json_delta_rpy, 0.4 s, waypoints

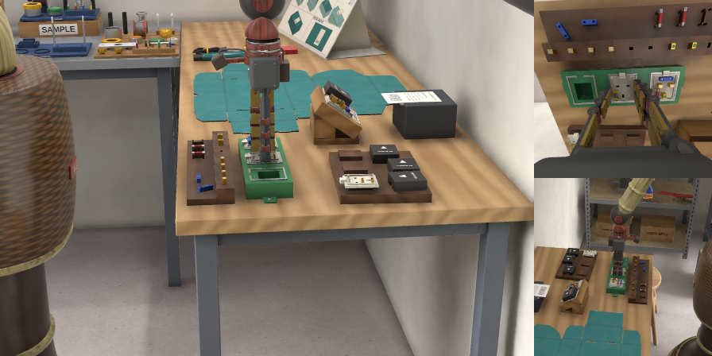R 560 14 55, 0 0 -100, -8 100 0, 44. Base. Camera 569 -1565 603, 0 93 -36, 100 0 -1

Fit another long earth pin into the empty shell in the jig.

{"arm": {"position": {"x": 0.1, "y": -0.1, "z": -1.3}, "rotation": {"roll": 0.0, "pitch": -0.3, "yaw": -0.1}, "grip": 0.44}, "base": {"forward": 0.1, "left": 0.0, "turn_left": 0.0}}
